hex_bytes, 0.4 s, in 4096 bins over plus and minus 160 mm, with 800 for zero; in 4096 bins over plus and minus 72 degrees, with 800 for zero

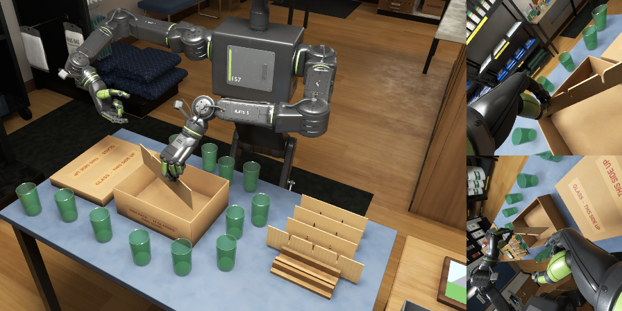R -325 683 1160, 95 0 -33, -11 94 -31, 43, tips 15 7 125, 15 87 125, 6 44 75, -10 40 66, -22 39 59. L -149 778 942, -3 100 -3, 72 4 70, 0, tips 14 -38 124, 24 -51 125, 6 -53 125, -10 -43 56, -22 -42 51. Base. Camera 981, 2 60 80, 100 -3 0

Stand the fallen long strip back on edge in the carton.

8087FE80C8008008008E88008008008008008008008008008008008008008008007F27F782D82A80C7C6FE9800800800800800800800800800800800800800800800800800800
